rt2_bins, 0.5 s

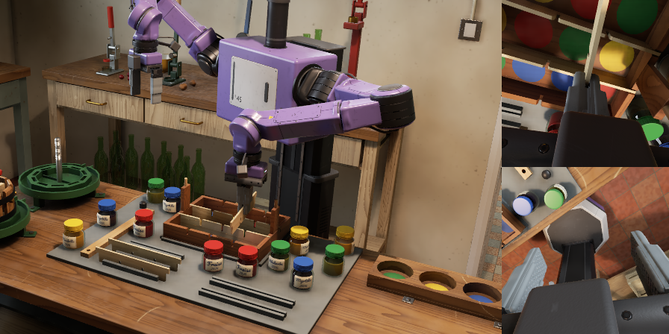R 400 -141 305, 0 0 -100, 0 -100 0, 94. L 371 262 108, 0 0 -100, -52 85 0, 3. Base. Camera 1350 1353 789, -63 -69 -36, -75 66 6

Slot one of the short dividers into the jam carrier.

0 128 128 128 128 128 128 0 122 130 125 128 128 119 255 128 128 128
